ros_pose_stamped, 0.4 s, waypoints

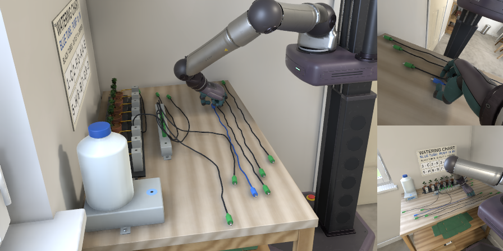R 435 -53 874, 0 -39 -92, -100 0 0, 10, tips 18 29 106, 18 65 108, 6 43 74, -10 40 66, -21 39 60. Base. Camera 682 1354 1493, -9 -89 -44, -99 13 -5
pose: {position: {x: 0.4352, y: -0.0533, z: 0.8741}, orientation: {x: 0.694, y: -0.692, z: 0.138, w: 0.141}}
gripper: {position: 0.0099}
thumb: {thumb_x: 0.0176, thumb_y: 0.0291, thumb_z: 0.1062}
index: {index_x: 0.0177, index_y: 0.0645, index_z: 0.1081}
middle: {middle_x: 0.0061, middle_y: 0.0433, middle_z: 0.0738}
ring: {ring_x: -0.0099, ring_y: 0.0403, ring_z: 0.0657}
little: {little_x: -0.0214, little_y: 0.0389, little_z: 0.0597}
base: {forward: 0.0000, left: 0.0000, turn_left: 0.000}

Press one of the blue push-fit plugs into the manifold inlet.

pose: {position: {x: 0.4322, y: -0.0546, z: 0.8537}, orientation: {x: 0.694, y: -0.692, z: 0.138, w: 0.140}}
gripper: {position: 0.0010}
thumb: {thumb_x: 0.0176, thumb_y: 0.0334, thumb_z: 0.1061}
index: {index_x: 0.0190, index_y: 0.0550, index_z: 0.1082}
middle: {middle_x: 0.0061, middle_y: 0.0434, middle_z: 0.0740}
ring: {ring_x: -0.0099, ring_y: 0.0403, ring_z: 0.0652}
little: {little_x: -0.0209, little_y: 0.0389, little_z: 0.0592}
base: {forward: 0.0001, left: 0.0000, turn_left: 0.000}
